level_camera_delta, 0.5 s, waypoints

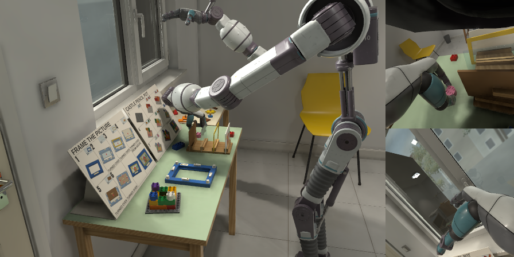R -93 162 1891, -51 21 -83, -86 -19 48, 119, tips 21 -14 152, 30 130 154, 6 130 155. L 6 747 1732, 10 99 -14, -94 5 -35, 13, tips 22 -34 152, 23 -81 154, 9 -54 83. Camera 1510, -1 38 92, 100 3 0

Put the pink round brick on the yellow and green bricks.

R500500500500500500500t500500500m500500500 L483424511500467500487t501489497i502511497m500499496
